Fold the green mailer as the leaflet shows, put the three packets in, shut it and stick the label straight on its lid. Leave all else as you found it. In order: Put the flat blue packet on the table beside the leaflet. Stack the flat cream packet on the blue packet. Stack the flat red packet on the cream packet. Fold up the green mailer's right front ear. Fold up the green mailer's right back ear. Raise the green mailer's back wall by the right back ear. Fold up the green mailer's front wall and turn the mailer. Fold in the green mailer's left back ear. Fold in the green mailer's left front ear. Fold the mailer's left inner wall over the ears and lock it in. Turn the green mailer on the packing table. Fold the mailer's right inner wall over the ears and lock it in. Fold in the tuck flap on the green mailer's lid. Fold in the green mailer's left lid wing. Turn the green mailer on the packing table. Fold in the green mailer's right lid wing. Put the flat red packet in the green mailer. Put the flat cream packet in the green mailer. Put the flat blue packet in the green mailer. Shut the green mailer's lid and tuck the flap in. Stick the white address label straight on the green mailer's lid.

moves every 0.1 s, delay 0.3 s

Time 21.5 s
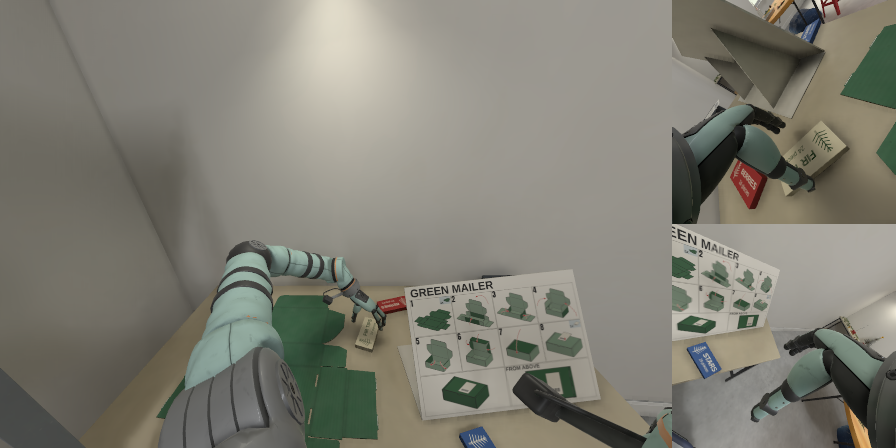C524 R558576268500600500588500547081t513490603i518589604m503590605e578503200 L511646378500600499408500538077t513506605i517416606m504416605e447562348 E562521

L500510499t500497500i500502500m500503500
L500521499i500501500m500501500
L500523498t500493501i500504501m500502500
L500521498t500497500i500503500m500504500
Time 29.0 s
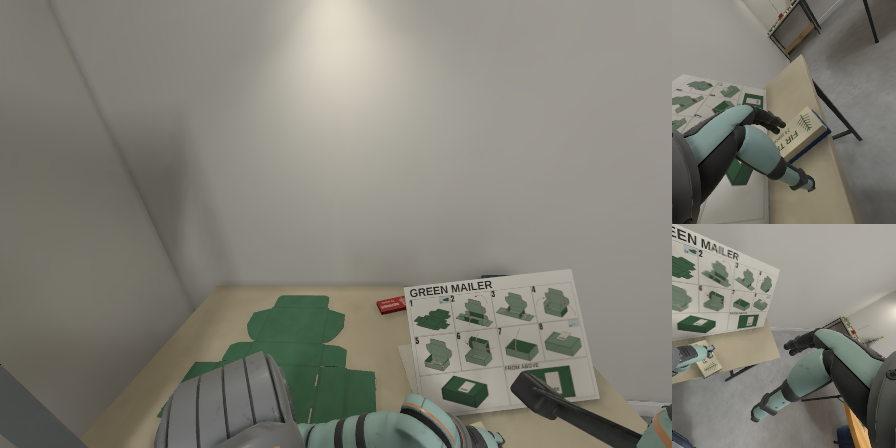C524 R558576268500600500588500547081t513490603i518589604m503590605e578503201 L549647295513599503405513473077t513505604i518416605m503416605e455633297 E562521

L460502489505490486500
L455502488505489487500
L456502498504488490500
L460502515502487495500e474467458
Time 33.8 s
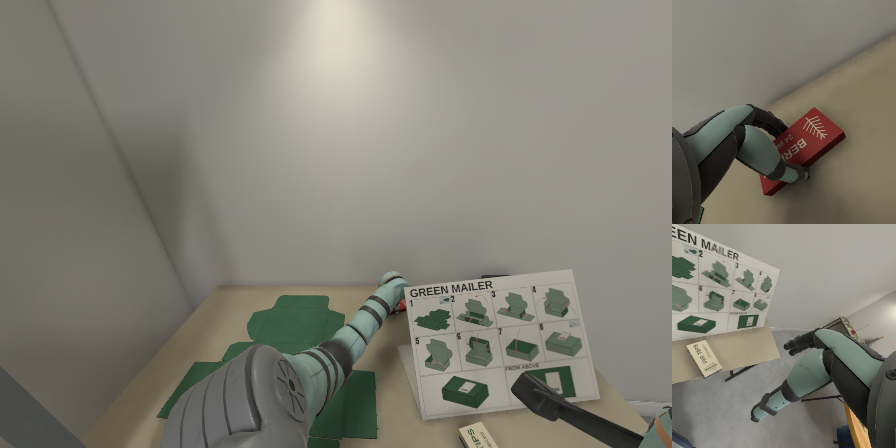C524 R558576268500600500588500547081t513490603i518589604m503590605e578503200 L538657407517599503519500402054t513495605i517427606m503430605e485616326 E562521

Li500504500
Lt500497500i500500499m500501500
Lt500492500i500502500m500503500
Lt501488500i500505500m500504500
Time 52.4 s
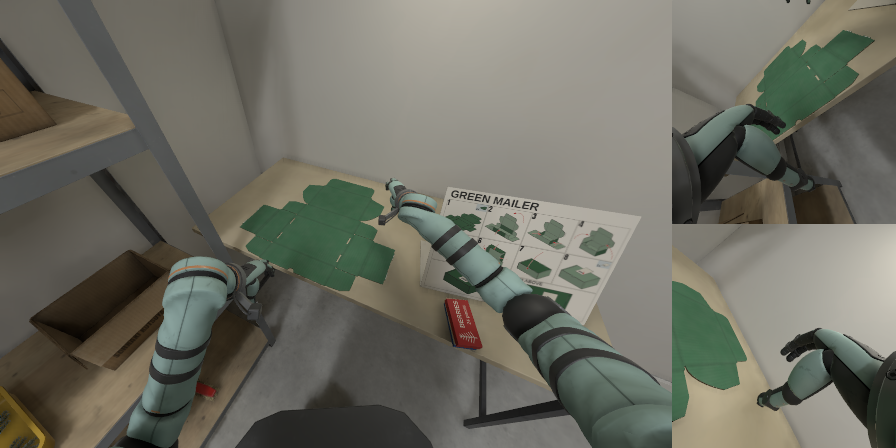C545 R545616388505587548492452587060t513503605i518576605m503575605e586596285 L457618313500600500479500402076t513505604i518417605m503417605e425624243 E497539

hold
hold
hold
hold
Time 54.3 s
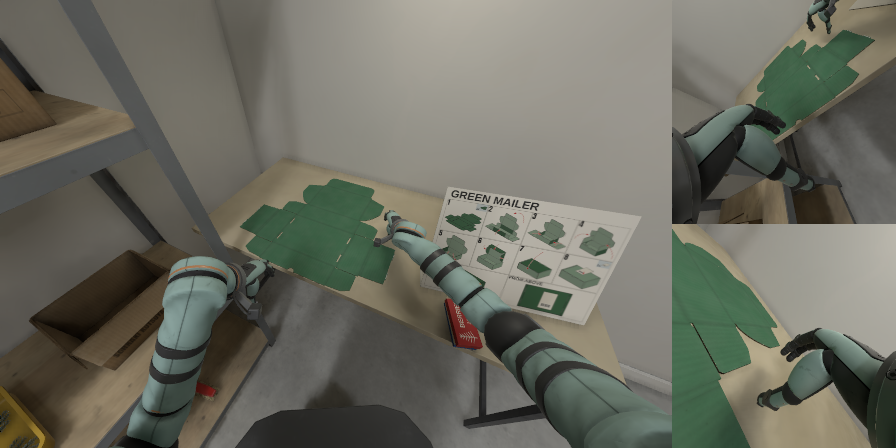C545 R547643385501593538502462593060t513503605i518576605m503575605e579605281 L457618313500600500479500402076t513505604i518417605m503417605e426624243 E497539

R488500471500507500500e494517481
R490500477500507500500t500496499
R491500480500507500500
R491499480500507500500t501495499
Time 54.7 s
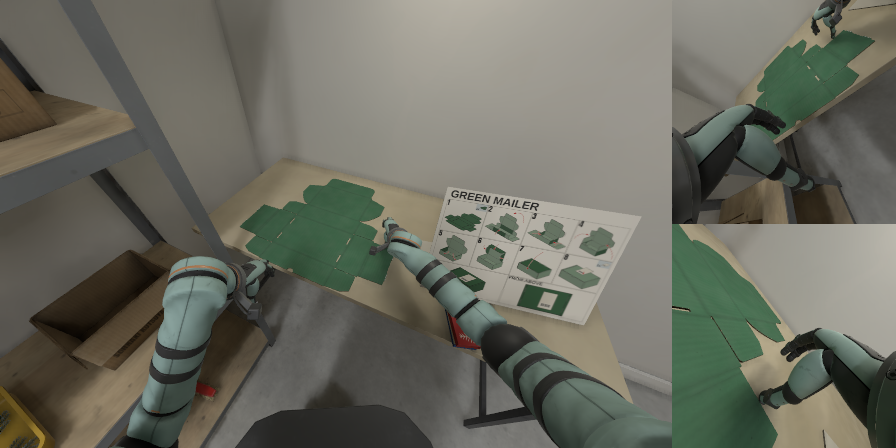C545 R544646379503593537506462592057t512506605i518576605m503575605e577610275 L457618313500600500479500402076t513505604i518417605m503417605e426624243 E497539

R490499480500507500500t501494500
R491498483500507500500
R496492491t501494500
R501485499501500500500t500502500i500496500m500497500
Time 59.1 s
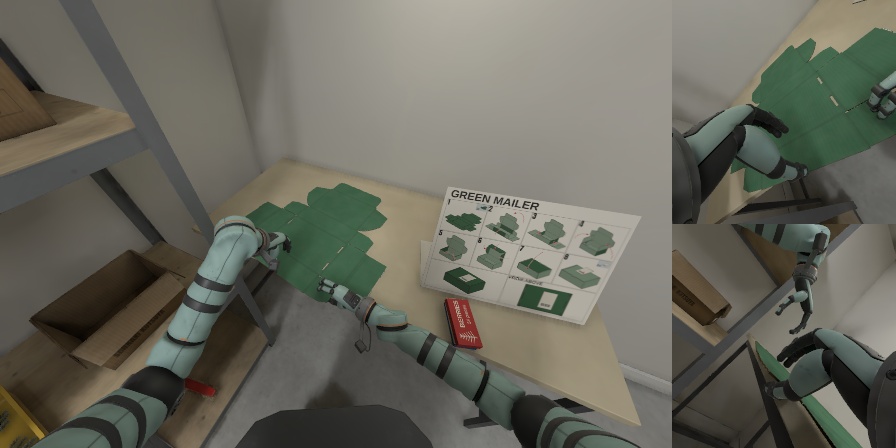C545 R492650327439566544446425539032t512518605i518561606m504562605e584620252 L462628344500600499464499407054t513492605i518427606m503425605e423616262 E497539

R502489497503500504500t500499500i500494500m500495500 L507517543502506500500
R501489499503500504500i500493500m500495500 L506516539502504500500
R500490499502500503500i500493499m500495500 L503509523
R499492499501500502500i500493499m500495500 L501501507
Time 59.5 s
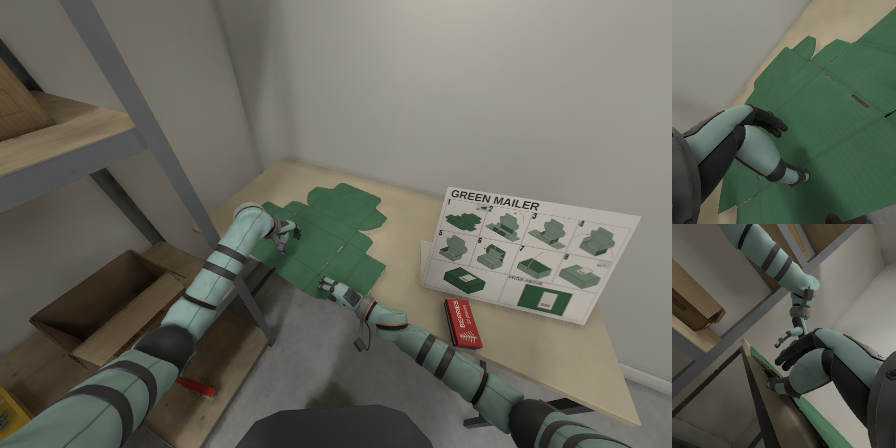C545 R492646327436562546450421536019t513524605i518554606m504556605e583621250 L465637364500600499454499411060t513497604i518425605m503424605e426607275 E497539

R499494499i500494500m500495500
R499495499i500495500m500495500
R498498500m500495500
R497500501m500495500
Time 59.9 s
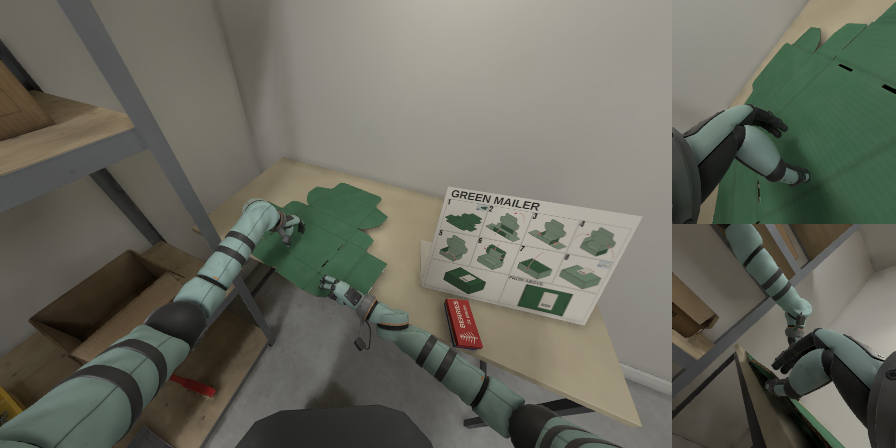C545 R492643327434558548453418534015t512521605i518546605m504550605e582622248 L466640372500600500451500413060t513497604i518424605m503424605e431599283 E497539

Rm500495500
R500499499t501512498i499494498m500498499
R503498492500501500500t502525491i498486493m500495496
R506498485t504536483i498478487m501492493
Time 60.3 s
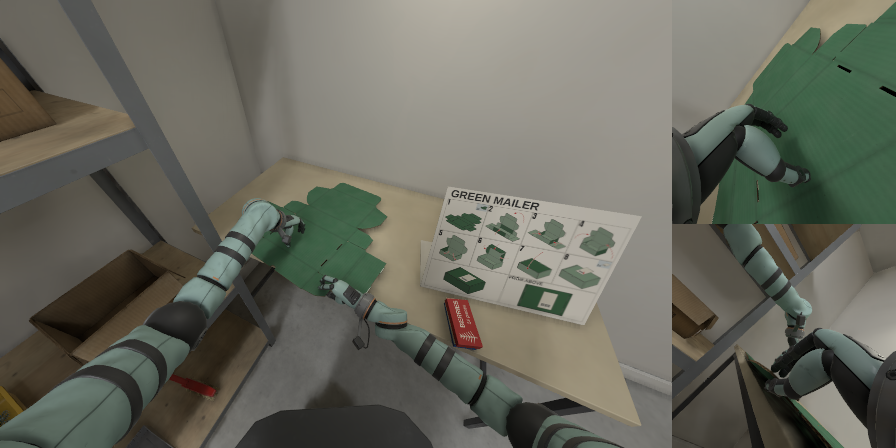C545 R491643327434558548453418534010t513520605i518542605m504544605e582622249 L466640372500600500451500413060t513497604i518425605m503424605e431600283 E497539

R508498482501501500500t504533482i497477485m501492494
R509499481501502500500t504532482i496476485m500492496
R508499482
R506499484500501500500
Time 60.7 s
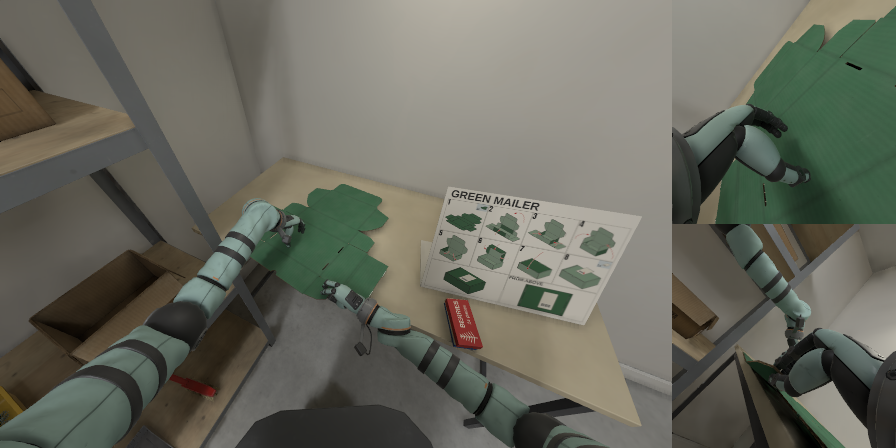C545 R493643323434558548454418535000t513529603i518539604m505540602e583622246 L466640372500600500451500413060t513497604i518425605m503424605e431600283 E497539

R504499490i497476484
hold
hold
hold
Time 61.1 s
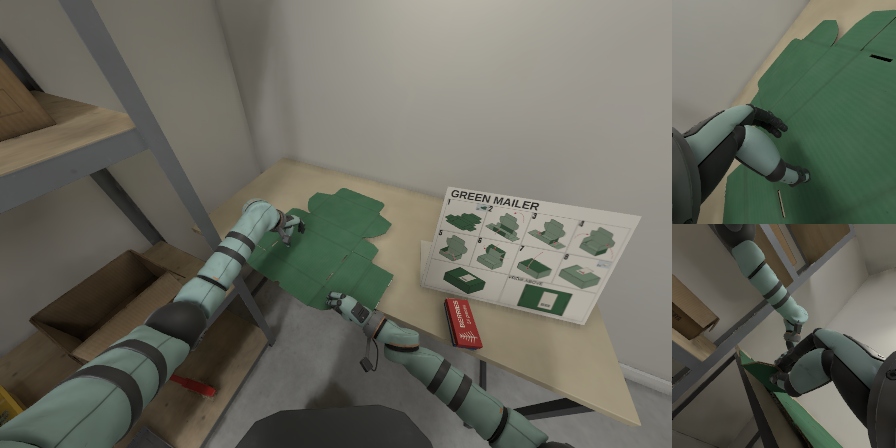C545 R496643316435557550455418535000t513529603i518539604m506540603e586623237 L466640372500600500451500413060t513497604i518425605m503424605e431600283 E497539

hold
hold
L499499499
Rt506532482m499492495
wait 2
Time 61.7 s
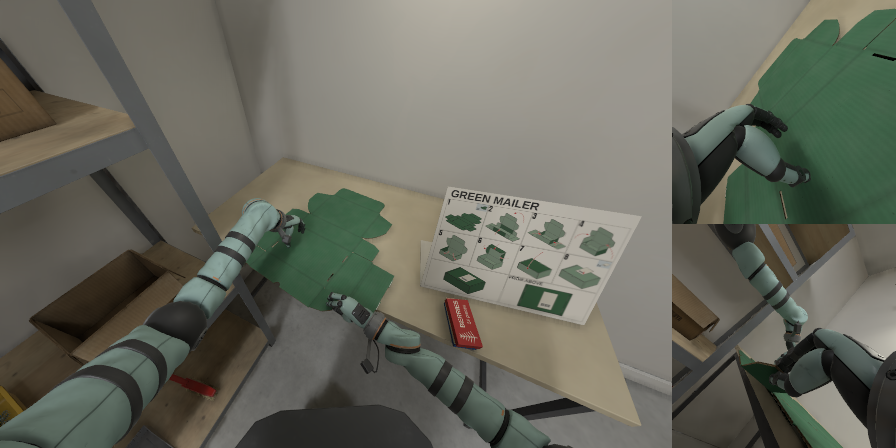C545 R496643316435557550455418535000t513529603i517538604m506540603e586623236 L466640372500600500451500413060t513497604i518424605m503424605e431600283 E497539

R501501499500497500500t503518494i498488494m500496498 L496518498500499500500
R503502499500494500500t500501500i500501500m501499500 L493535498500497500500
R500495501498496498500t500499500m502501500 L495524499
R494486504497499495500t500499499i500501500m502502500 L498507498
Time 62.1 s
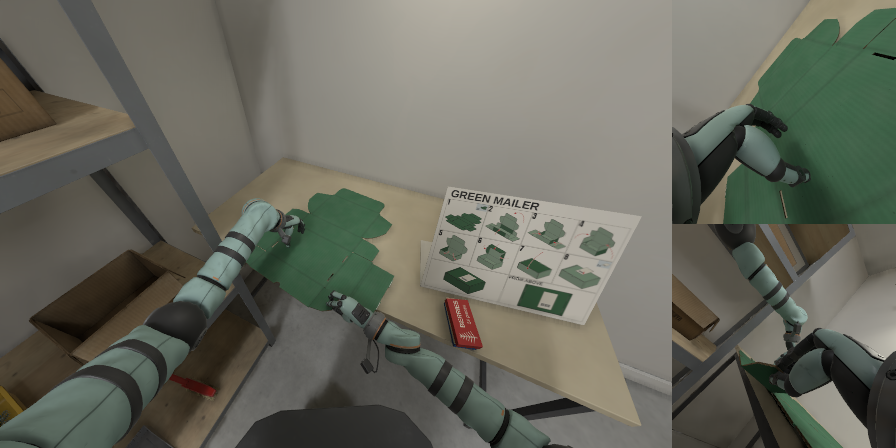C545 R496643316435557550455418535000t513529603i517538604m503539603e586623236 L466642373500600501452501412060t513497604i518424605m503424605e431600283 E497539

R489482507495499493500t500499499i500502500m501503500 L498507498
R484481510494499492500t500499499i500503500m501504500
R480482514493500491500t500493500i500515501m500512501
R476484516493500490500t501487501i500518501m500515502e498470560 Lm500499501
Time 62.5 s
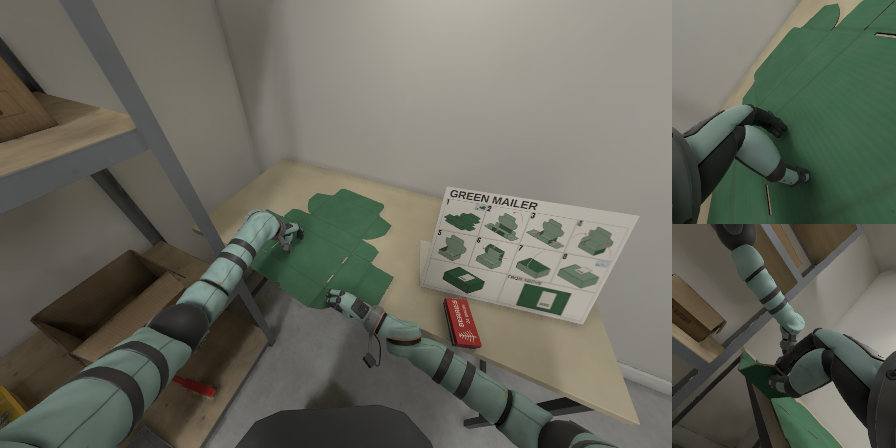C545 R495640318435562545449421535002t512526604i518540604m505541603e590620244 L464649373500600501454501411060t513497604i518424605m503425605e431601284 E497539

R474489517493500489500t501483500i500521500m499519502e490468560
R474494518493500489500t501484500i500514500e481470553 Lt499499501
R473501518493500489500t501489500m499509501e475473545
R473506518493500489500t500494500m499504500e470475538
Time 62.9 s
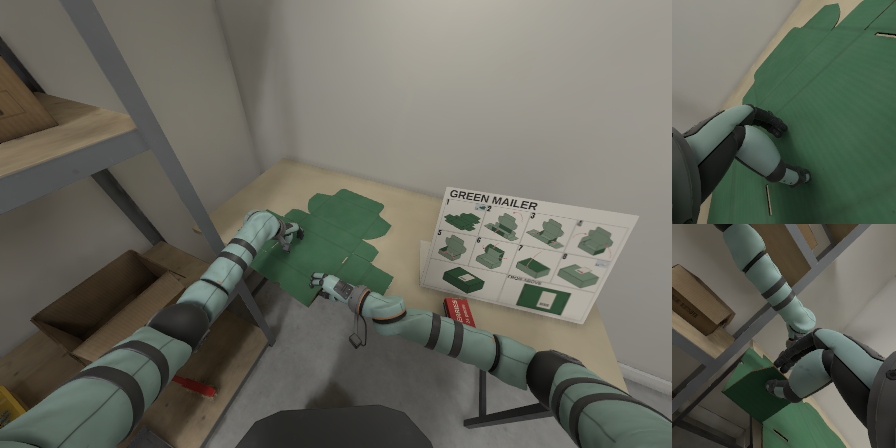C545 R486634324445575537439433543024t513516604i518554605m505553604e592610267 L464649374500600501454501411061t513498604i518424605m504425605e431600284 E497539

R475511516493500489500t500499500 Lm500498501
R479516514493500490500t499501500
R483521511493500490500t499503500 Lt499498500i500502500m500500501
R487523508493500490500t499505500 Lt500494500i500505500m500502500
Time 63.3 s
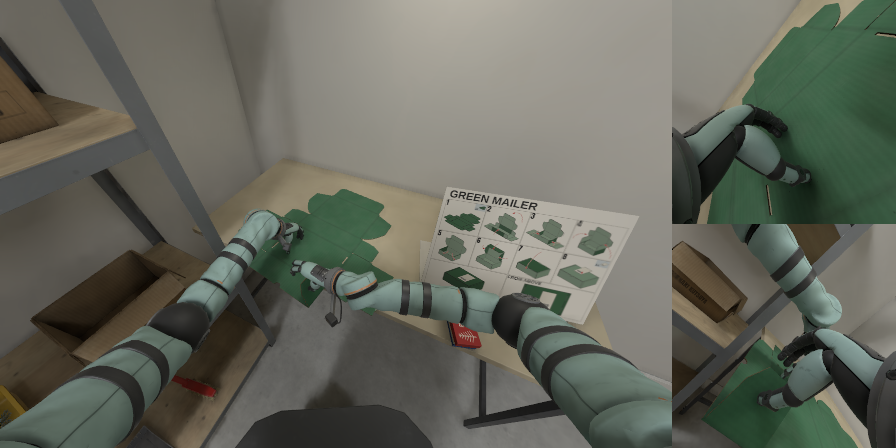C545 R475636332458586529429449549049t513503604i518564605m504564605e581598287 L464649373500600500454500411060t513497605i518424605m504425605e432600284 E497539

R493514505t500506500 Lt500489500i500508500m500504500
R498504501t500507500 Lt500488500
R502496499502500503500t500507501 Lt500491500i500504500m500503500
R505487498505500507500t501507501 Lt500494500i500501500m499500500
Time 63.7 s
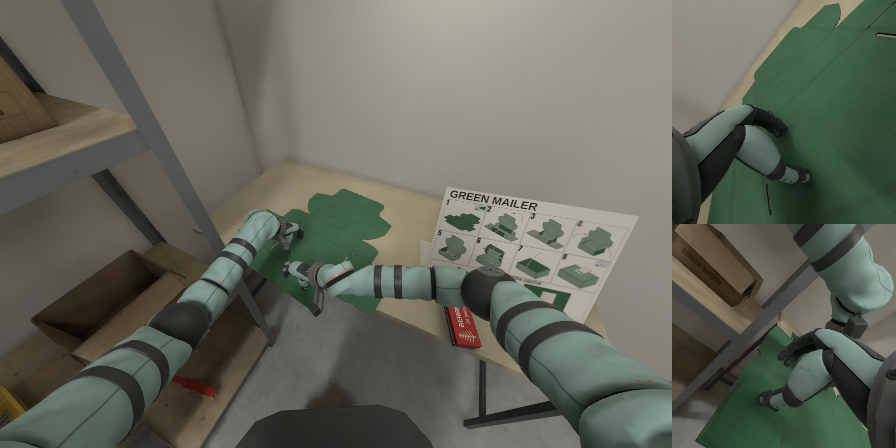C545 R469645336471594519423465554048t513504604i518564605m504565605e568591296 L464649374500600501454501411059t513497605i518426605m504425605e432600284 E497539

R510480493507500510500t501506501 Lt500495500
R517474489507501510500t500505500i500499500m500499500 Lt499496500i499499500m499498500
R522465492505505507500t500503500 Lt499497500i499498500
R527460497503509504500t500509499i500493500m500497500e529498491 Lt499498500
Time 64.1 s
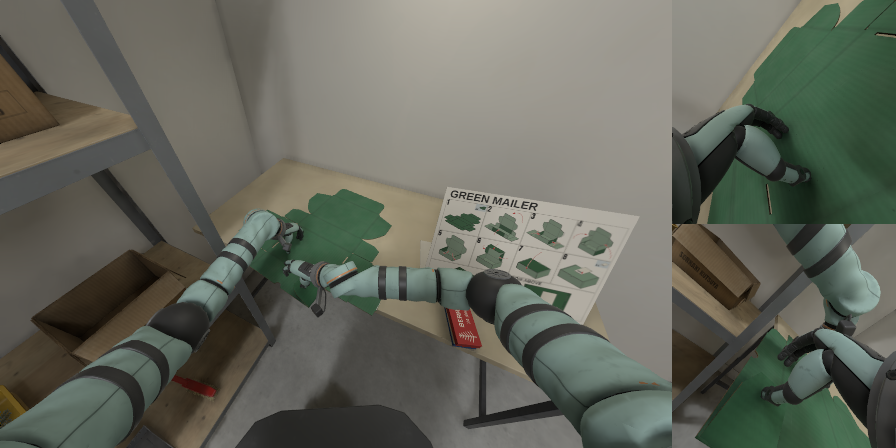C545 R471641335467591523425459552041t513511605i518564605m504565605e571592295 L464649373500600500454500411056t514497605i518429605m504428605e432600284 E497539

R537472505502511502500t501515497i500490498m500494499e532496489 Li500498500
R546487512502512502500t500499500i500501500m500500501e534499482 L499505499m500498500
R550496516502512501500 L499493499t499499500i500497500
R550500517502512501500t499492501m500503501 L502481496t499500500i500496500m500498501
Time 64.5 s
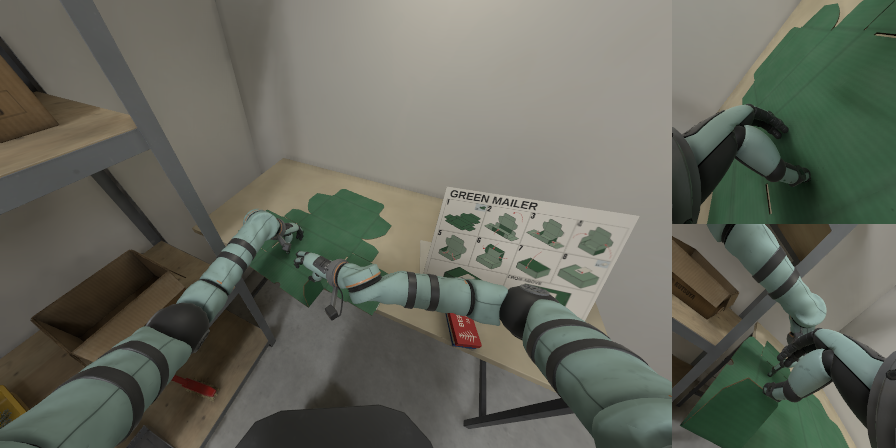C545 R482627332462587532434450556032t513517604i518561605m504563605e583595289 L464649373500600500454501411057t513497604i518428605m503427605e432600284 E497539

R548503518502512501500 L516481485t500507500i500492500m500493501
R546506520502512501500t500499500 L529490472t500511500i500491501m500489501e502515486
R545510523502512501500 L535496466500499500500e502515485
R543513525502512501500 L535501468i500495500e501512488
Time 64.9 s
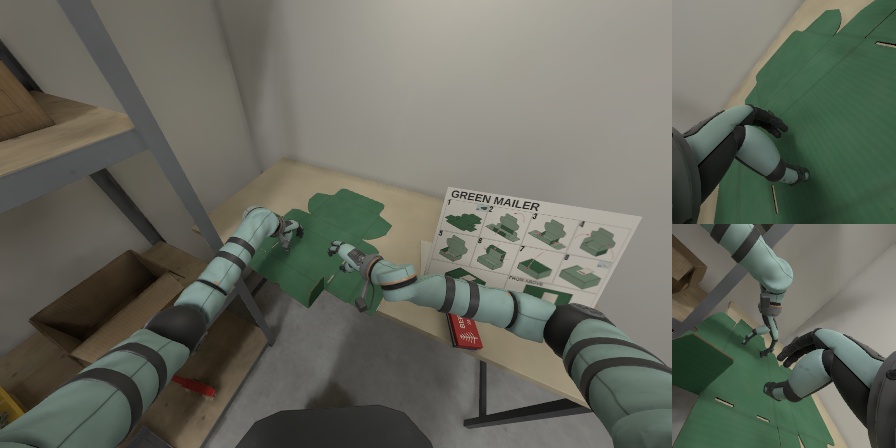C545 R504626339467585541446447566035t513516604i518563605m504563606e598594279 L465644371500600500454500411059t513496604i518425605m503425605e431601281 E497539

R542514527502512501500 L528515476e501508492
R540516527502512501500 L519526484e504507493
R532524524502513501500 L509518491e504504495
R522529519502512500500 L502508494499500500500
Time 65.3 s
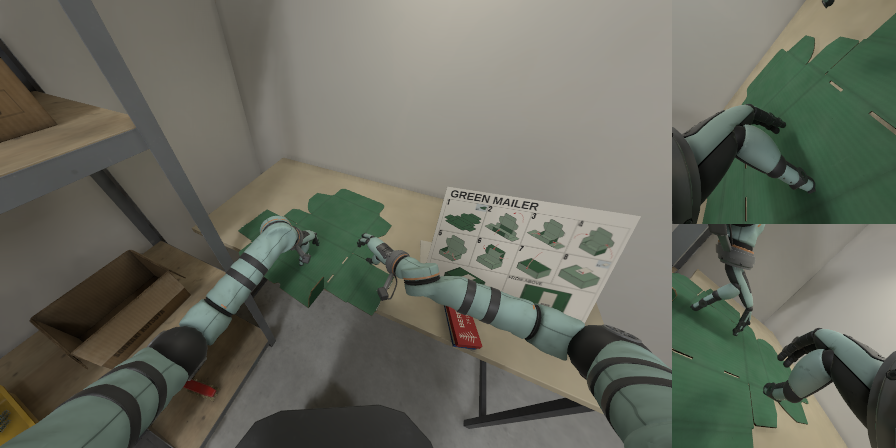C545 R524631351473583548460445573036t513515604i518564605m504563606e605596271 L480645358500600501455501411079t513507604i518415606m503414606e431608276 E497539

R511520511501507500500
R503507504 Lt502502500m503503501
Lt503502500
Li499500500m504503501
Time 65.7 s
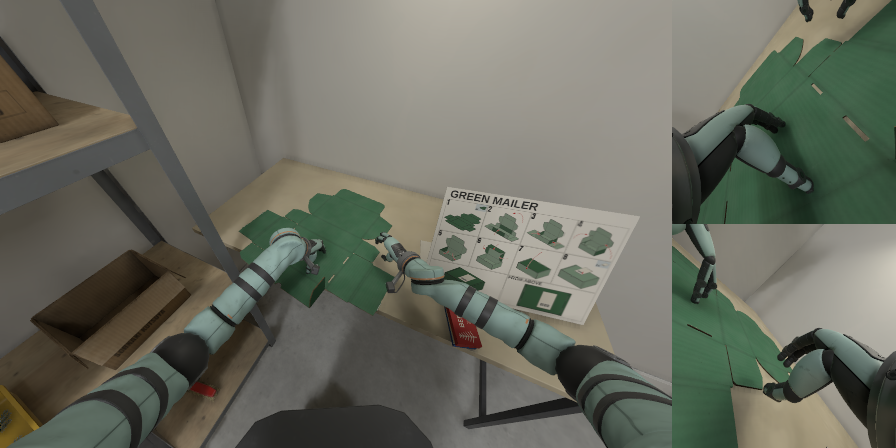C545 R538642361481582554473443578036t513515604i518564605m504563606e602603267 L484649356500600502455502411080t511506605i518414605m501412605e432610274 E497539

Lt504502500
L499507498m505504502
hold
R499499500 Lm505504502
Lt504502500
Lm504505502
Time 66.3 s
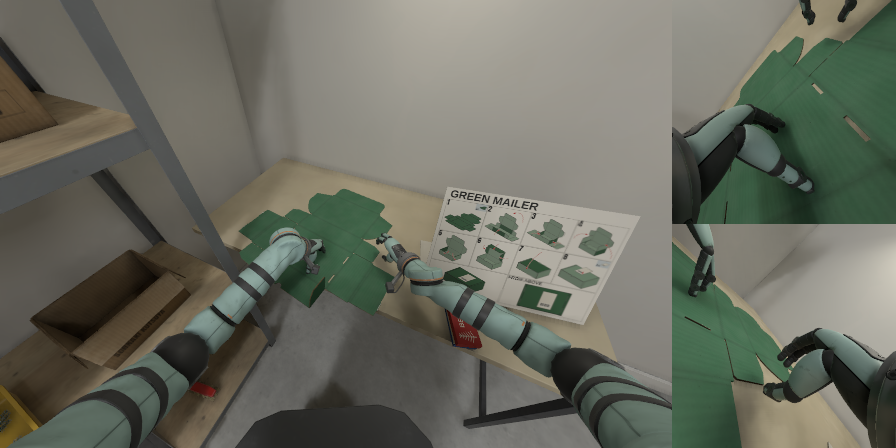C545 R538642361481582554474443578036t513515604i518564605m504563606e600605266 L484649356500600502455502411080t511506604i517414605m502413604e432610274 E497539

hold
R499499499 Lt504502500
R498503501
R495511504e491504504 Lm503506502
R493512506e488504506 L500508498
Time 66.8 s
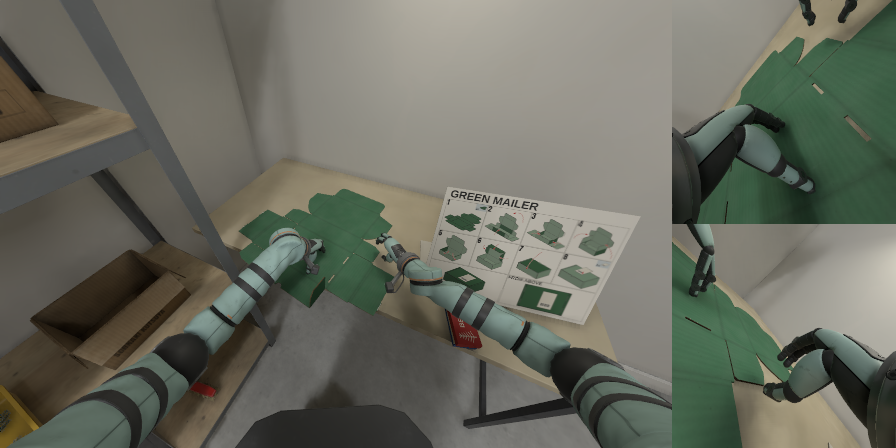C545 R538642362481582554474443578036t513515604i518564605m504563606e600605266 L484649356500600502455502411081t512507604i517414605m504413605e432610274 E497539

R491505507e489503507 Lt501498501m501503501
R491500506e491502507 Lt500492502i500504501m500504501
R492500505t500498500 Lt500489502i500505501
R494500504 L499508498t501490502
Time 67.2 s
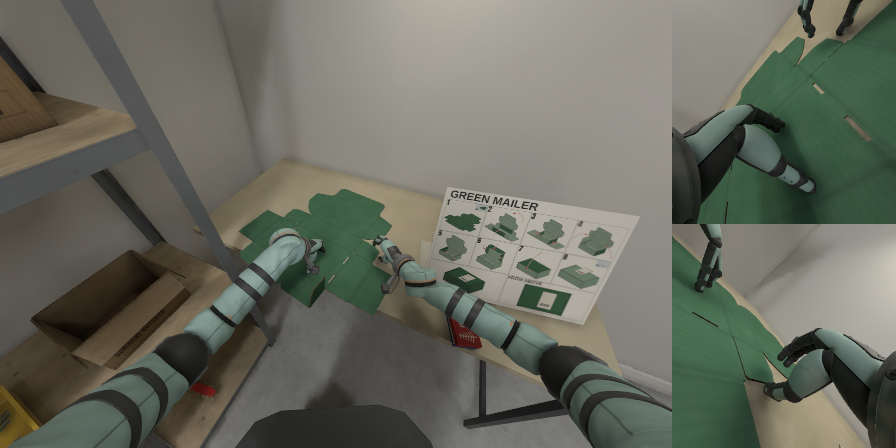C545 R535646364481582554474442578035t512516604i518564605m504563606e597606267 L484649356500600503455503411081t513508604i517414605m504414605e432610274 E497539

Rt503499501 Lt501492502
R498500502t505501501 Lt502495501i501500500
R498499501 L498508500498500500500t502497501i500499500m501503501
R498498501t506502501 Lt502498501i500498500
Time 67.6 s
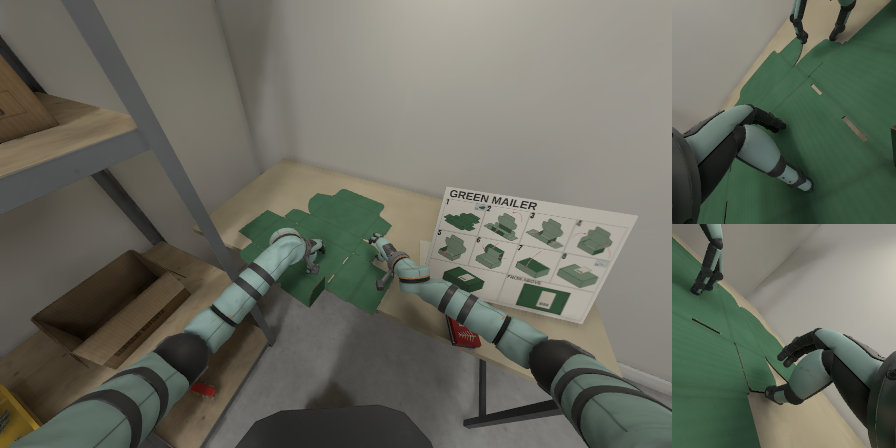C545 R532646366482582554474443578037t509513604i518564605m504563606e594607270 L484649356500600502455502411077t511505605i517418606m502413605e432610275 E497539

R498496500t507503500 Lt502498501
R498494500501500501500t508503500 Lt502498501
R497493500502500501500t508505500 Lt502499501i500498500m501501501
R497491501502500501500
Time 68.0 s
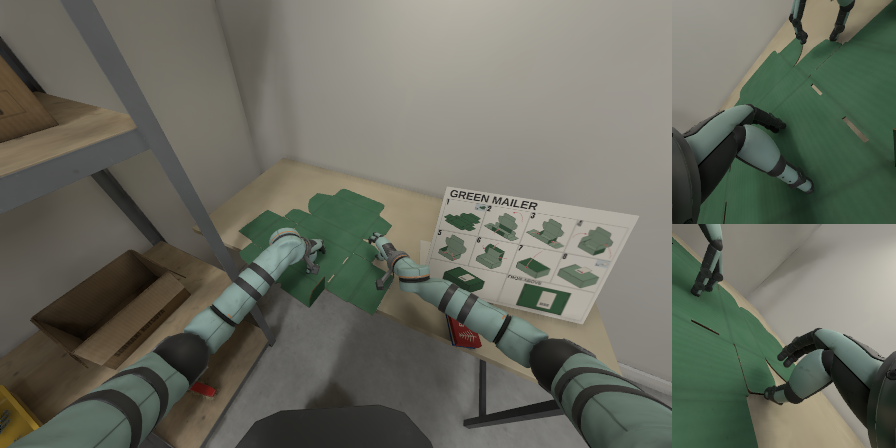C545 R532645365482582554473443578039t509512605i518564605m504563606e594606270 L484649356501600502455502411078t511506604i517417606m503414604e432610274 E497539

R496489501502500501500t507507499
R495488502502500501500t507509499 Lt502497501i500499500m501502501
R493486503503500502500t508510499 Lt502496501i501500500
R491483504504500502500t508511499 Lt502495501i500501500m501503501
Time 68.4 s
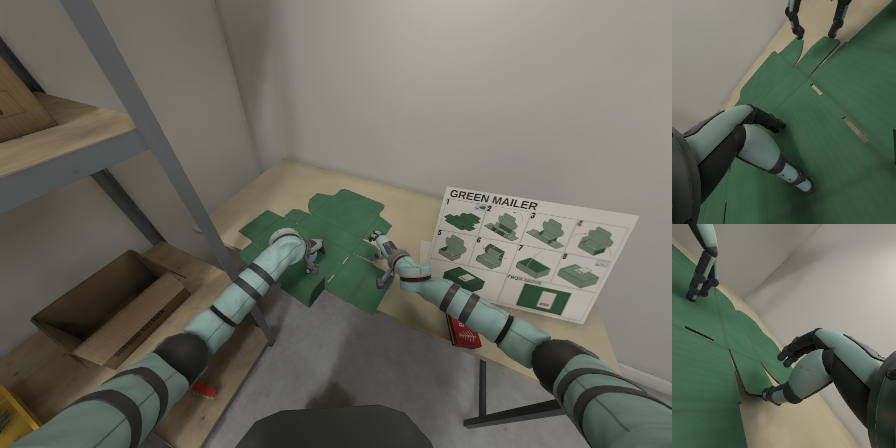C545 R532642365481581556474441576041t511510605i518564605m504563606e595606270 L484649356501600502455502411079t511506604i517417606m503414604e432610274 E497539

R489482505504500502500 Lt502496501i501501500m501502501
R486483507504500502500t509510499 Lt502496501i501500500
R483486509504500502500t508509499 Lt502497501
R493493504506500503500t508507500 Lt502498501i500499500m502502501
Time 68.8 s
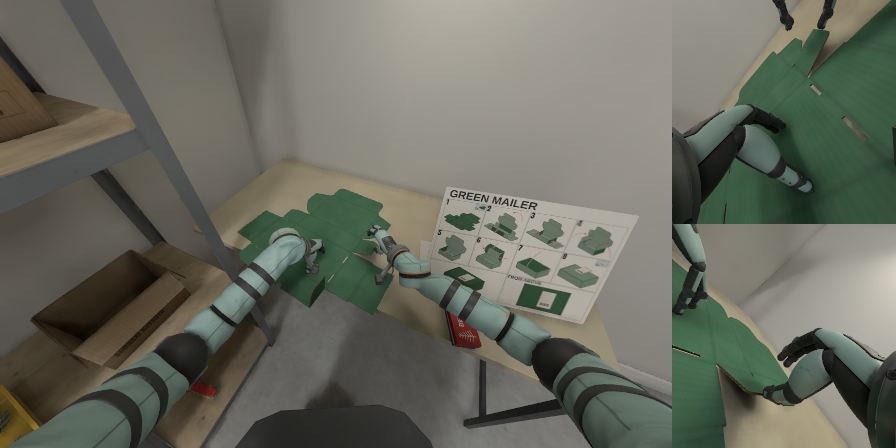C545 R530636367480578559474438574038t511513604i518564605m504563606e595606271 L484649356500600502456502410079t511507604i517417606m502414604e432610274 E497539

R514505491509501504500t507501500
R524515485510501504500t504497501e495529457 Lt502499500m502501501
R520521487510500504500t496494501
R514525490509500503500t494493501
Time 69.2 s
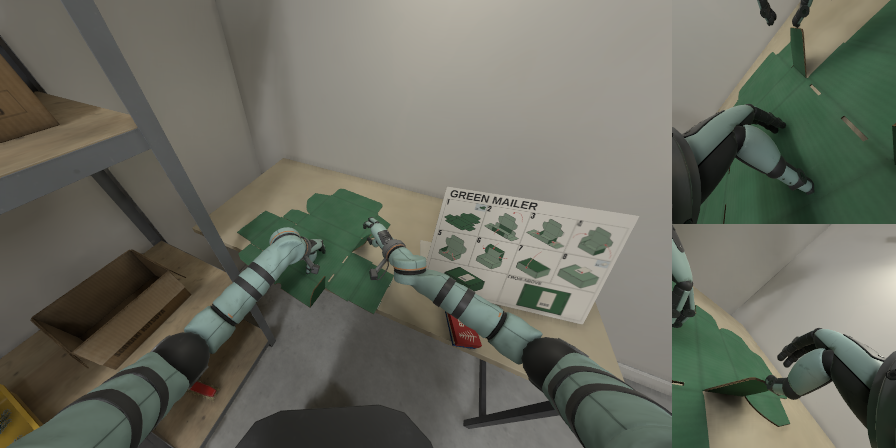C545 R527631368477573565476431569028t517523603i518564605m504563606e592607271 L484649356501600502456502410079t511507604i518416606m502414604e432610274 E497539

R510525491505501501500t494494500
R506516494t496496500
hold
Li500499500
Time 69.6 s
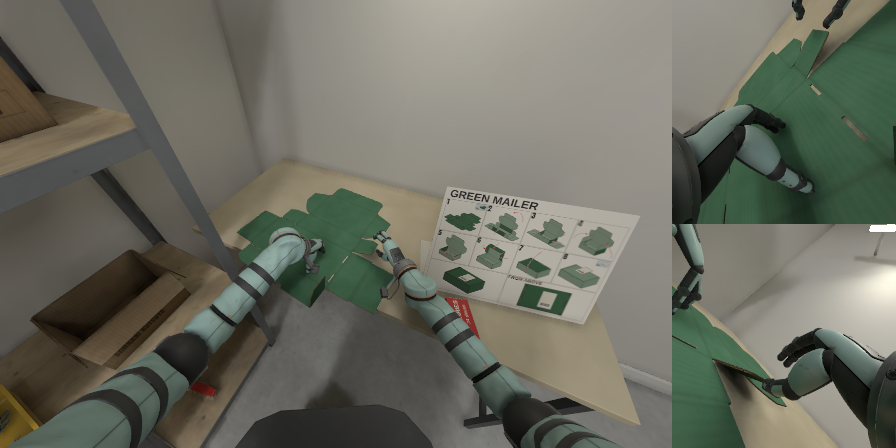C545 R535641363474562574480422559034t515518604i518564605m504563606e581622252 L484649356500600502456502410080t511507604i517416606m502414604e432610274 E497539

Lt501499501
hold
hold
hold
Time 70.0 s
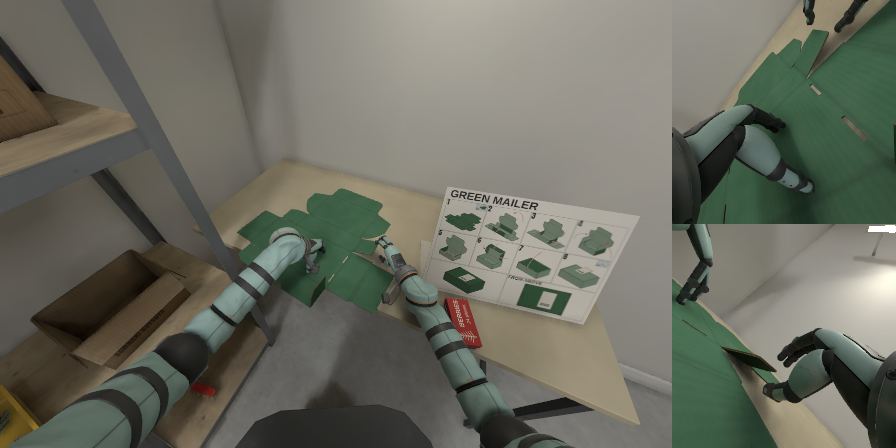C545 R536643362475562574480422559036t513515604i518564605m504563606e571625246 L484649356500600502455502410080t511507604i517416606m502414604e432610274 E497539

hold
R492501508502499501500
R483503514504497501500
R483499511
R488490509500500500500
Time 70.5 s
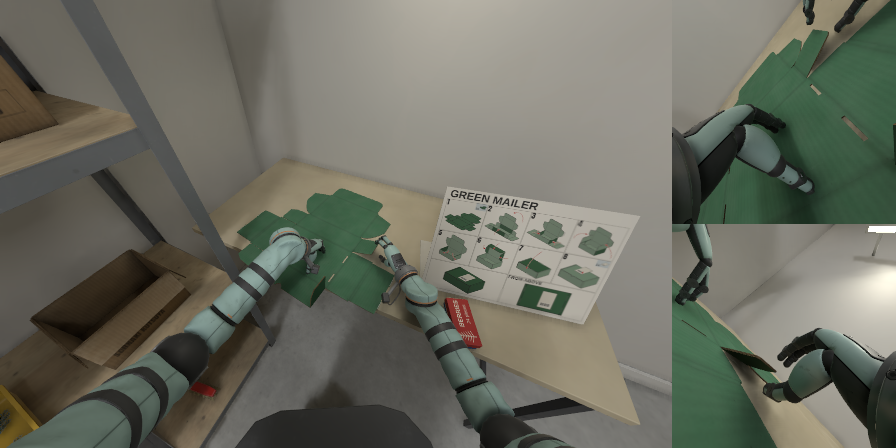C545 R536643362475562574480421559036t513515604i518564605m504563606e571625246 L484649356500600502456502410080t511507604i517416606m502414604e432610274 E497539

R489482509496500499500
R487477509493499498500e586467545
R489482508490500497500e574452556
R489488510486501495500t500501500e540452553
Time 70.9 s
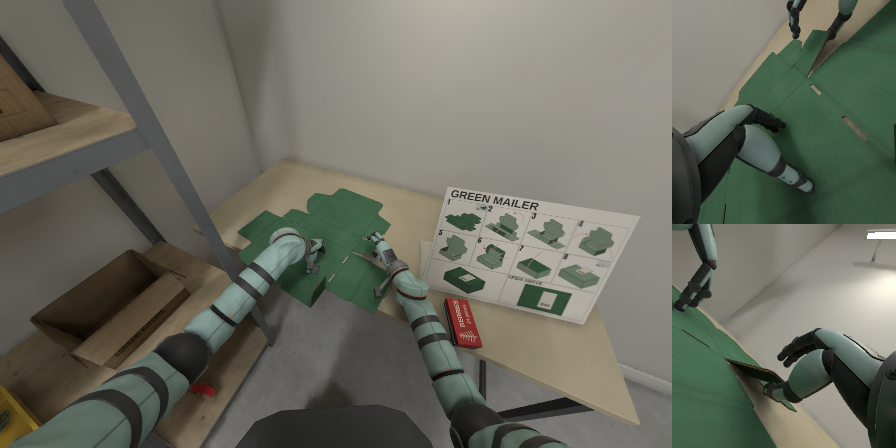C545 R530642367472559576480419556036t513515604i518564605m504563606e561625251 L484649356501600502456502410080t512507604i518416606m502414604e433610274 E497539

R482490514486500494500e512458548
R475491518486499495500t501502500
R473496520486499495500t501503500
R473503519487500495500
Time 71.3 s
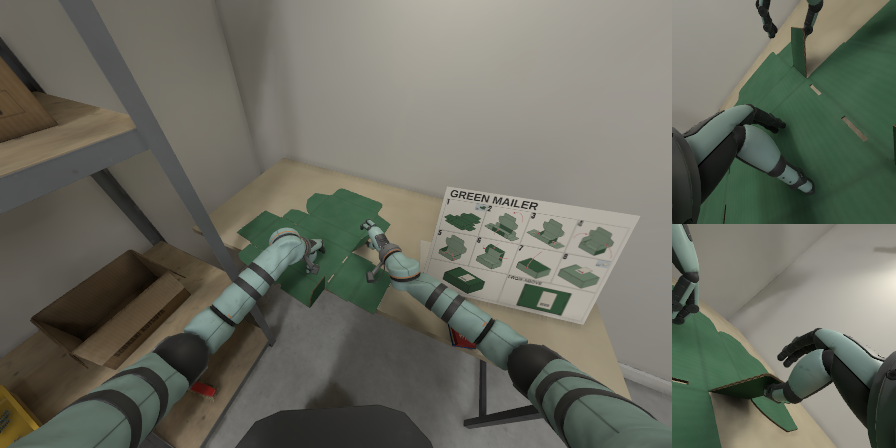C545 R524634371476570567477429566038t512513604i518564605m504563606e587609272 L484649356500600502456502410080t511507604i517416606m502414604e432610274 E497539

R475510518487500496500
R476517516487500496500
R481522513488500496500t501502500
R486526510488500496500
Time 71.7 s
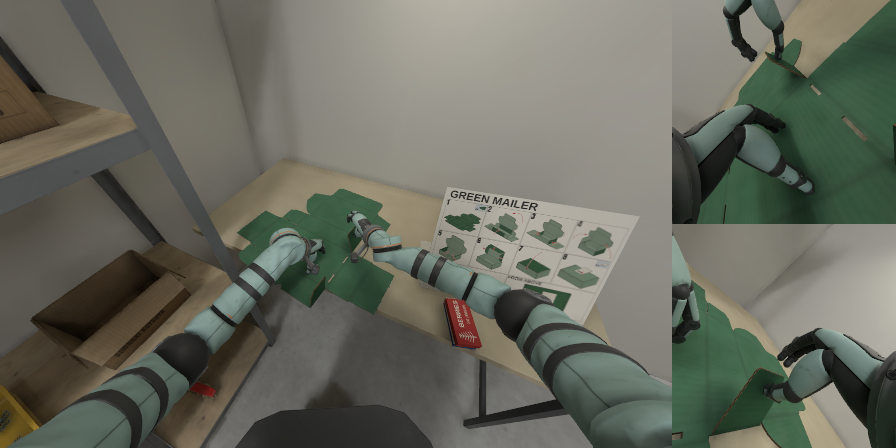C545 R513634379482584551471446579037t512514604i518564605m504563606e581595289 L484649356500600502456502410080t511507604i517416606m502414604e432610274 E497539

R492518506492500497500
R497505502t501502500i500499500m500498500
R500499499498496498500t501504500i500495500m500494499
R501491498496491496500 Lt502499500
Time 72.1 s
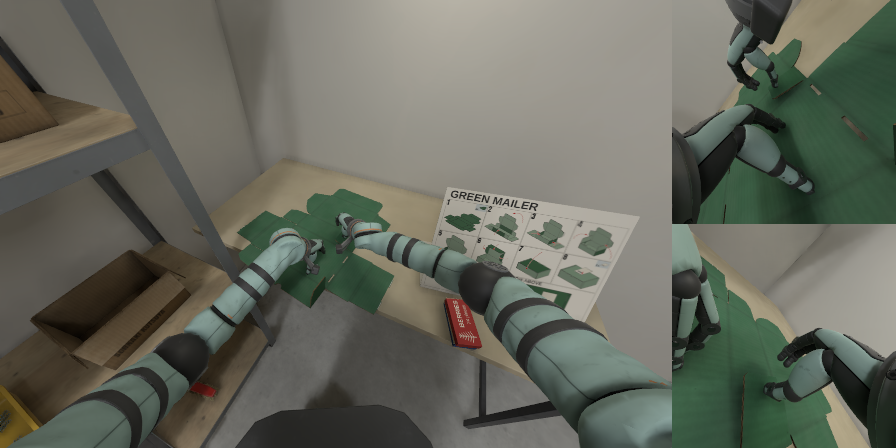C545 R505644385487593534468463587035t512516604i518564605m504563606e565588298 L484649356501600502456502410080t511507604i517416606m502414604e432610274 E497539

R504484494495487495500t501504500i500496500m500495500
R509481488495486494500i500496500m500496500e521464512
R512482485495486494500t500503500i500496500m500496500
R515487484494485494500t500503500i500496500m500495500 Lt501498501
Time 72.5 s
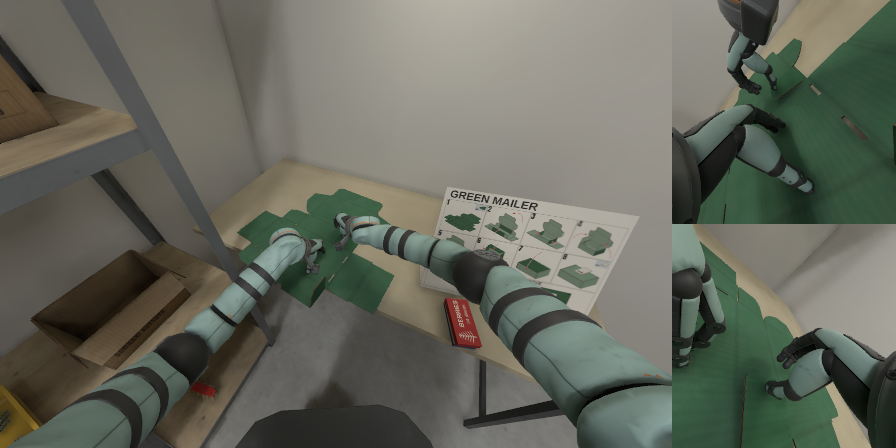C545 R504643385489595529461470587028t512519604i518560605m504559605e564583301 L484649356501600502456502410080t511507604i517416606m502414604e432610274 E497539

R516491483493485494500t500503500i500496500m500495500
R516494483493486494500t500503500i500496500m500496500
R513497485494486493500t500503500i500495500m500495500
R510500487494486494500t500504500i500495500m500495500
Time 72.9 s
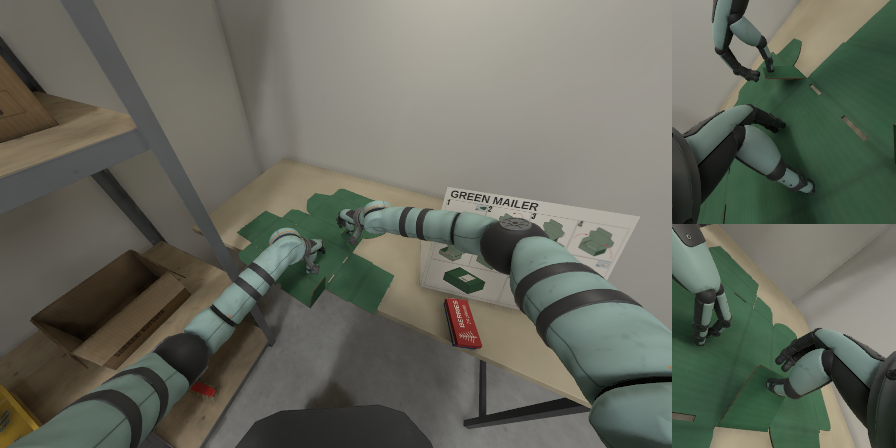C545 R509636379493598520440480578020t513523604i518556605m504554605e572567305 L484649356500600502455502410080t511507604i518416606m502414604e432610274 E497539

R507500489494487495500t500504500i500495500m500495500
R504500492495488495500t500504500i500495500m500495500
R502501495497492496500t500504500i500495500m500495500
R500503498t500504500i500495500
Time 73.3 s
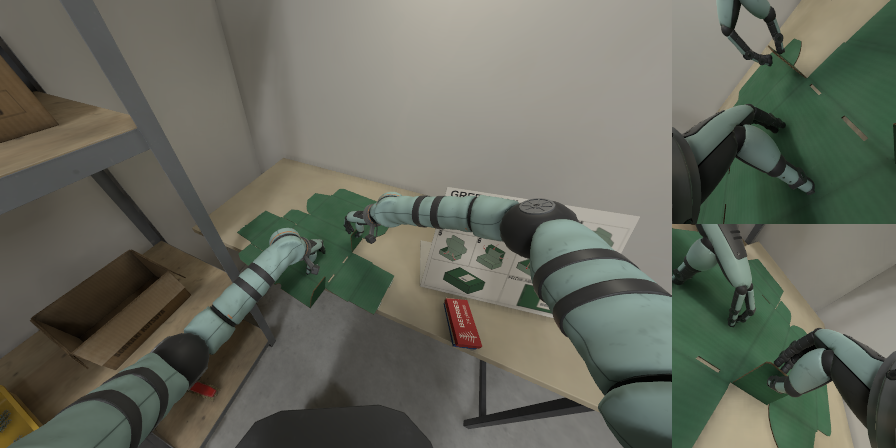C545 R515635373500599511424493564011t513526604i518551605m504549605e577561305 L484649356501600502456502410080t511507604i518416606m502414604e432610274 E497539

R500502499499499500500t500504500i500495500
Rt500506498i500496498m500498498
R500500500t502515494i499491495m500495497
Rt503524489i498486492m500492495
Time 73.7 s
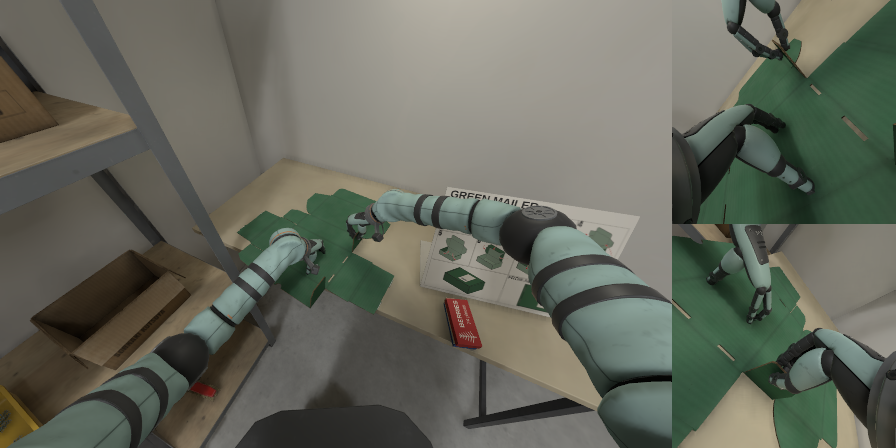C545 R516636371504600506416500555002t513530604i518545606m504544606e577563305 L484649356501600502456502410080t511507604i517416606m502414604e432610274 E497539

Rt503524488i498485492m500491495
hold
hold
Rt503523489
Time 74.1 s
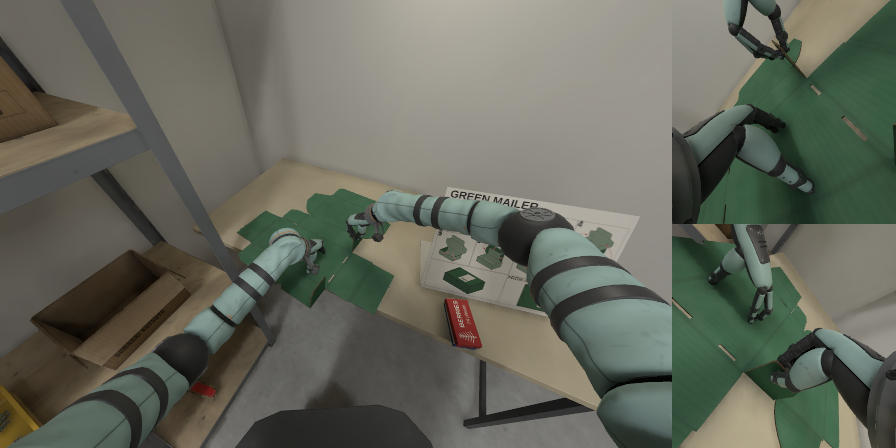C545 R516636371504600506416500555000t513532604i518543604m504543605e577564305 L484649356501600502456502410080t511507604i517416606m502414604e432610274 E497539

Rm503491496
R501499500
hold
hold
R497497495506500496500
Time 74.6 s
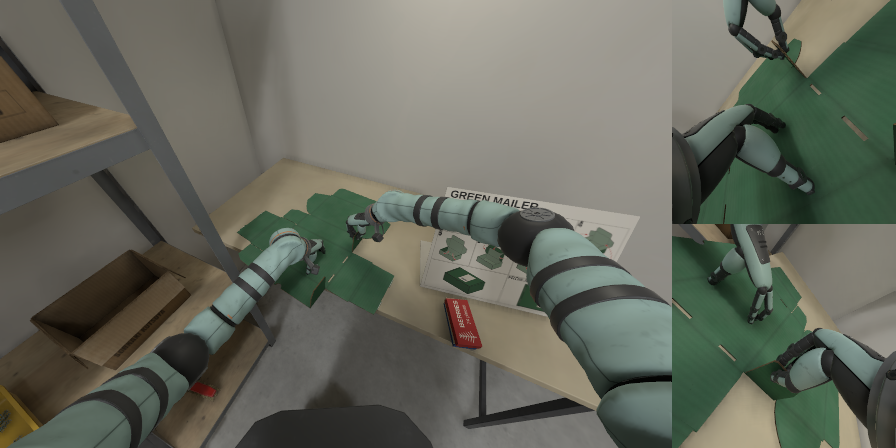C545 R516636371504600506416500555000t512533604i518542604m502543605e577564305 L484649356501600502456502410080t511507604i517416606m502414604e432610274 E497539

R494494490511501492500
R492495487513500491500
R492498485513499492500e495483503
R491500485509499494500e499498501
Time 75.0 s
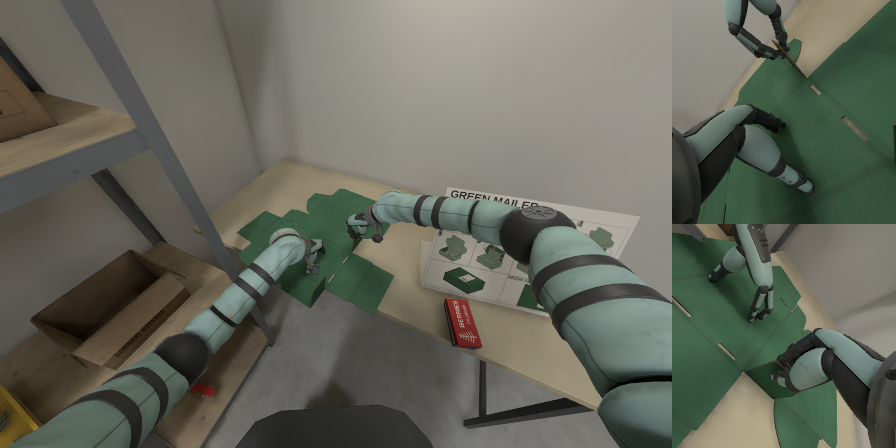C545 R516636370506599510416500555000t513533604i518542604m505543605e577561305 L484649356500600502456502410080t511507604i517416606m502414604e432610273 E497539

R490501486506500496500e501507499
R490502486 Lt502497501
R490504486 Lt502496501i500501500m501501501
R489508485497500502500
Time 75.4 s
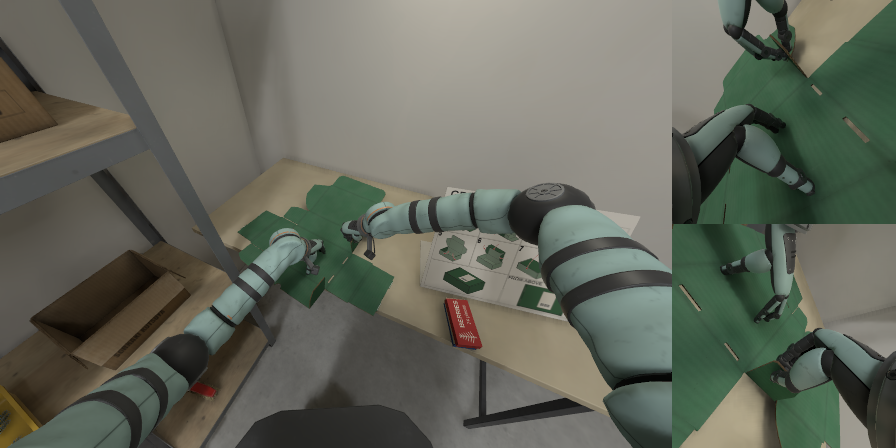C545 R514635366518595527416500554000t512533604i518542604m505542605e576554306 L484649355501600502455502411080t511508604i518416606m503415604e432610273 E497539

R489511484494500504500 Lt502495502
R490514485492500504500t506524489m499491495 Li500499500
R491517487491500505500 Lt502496501
R492519489491500506500
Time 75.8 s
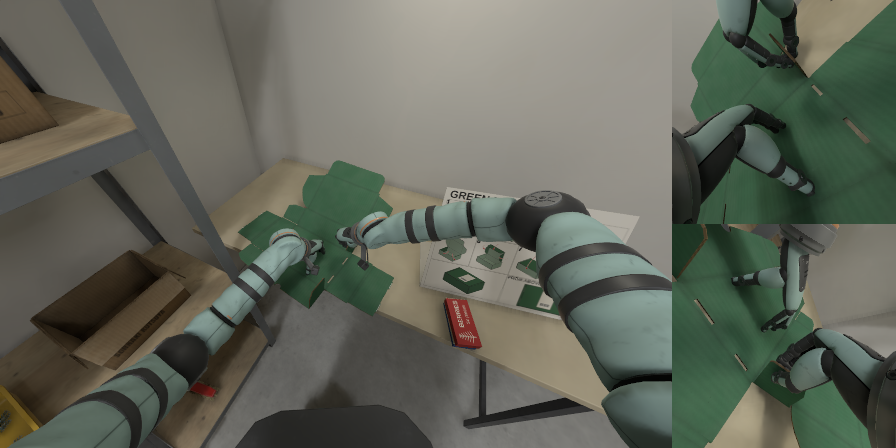C545 R510637361519594529416500555000t511533603i518542604m505542605e576557306 L484649356501600502455502411080t511508604i517417606m503415604e432610274 E497539

R494519491491500505500
R497512494494500503500
Lt502497501
Rt507524488i498486493 Li500499499
